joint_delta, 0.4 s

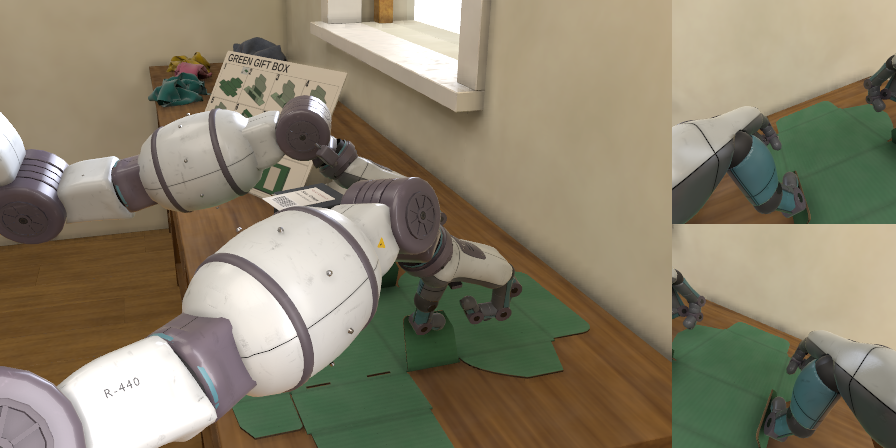R joints 49 27 -38 90 24 -58 42, 810 -117 55, 10 24 -97, 100 -2 9, 29, tips 29 24 134, 25 92 135, 9 55 93. L joints 43 13 -20 90 16 -65 25, 813 98 63, 9 -23 -97, -100 -1 -9, 29, tips 31 -24 133, 25 -92 135, 8 -55 93. Torso joints 514. Base. Camera 406 -845 535, 28 88 -38, 95 -30 -1

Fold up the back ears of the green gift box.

R482472514459537579502501t495500500i500501500m500500501 L496498483454561589528501t493500501i500499500m500500500 B500500500
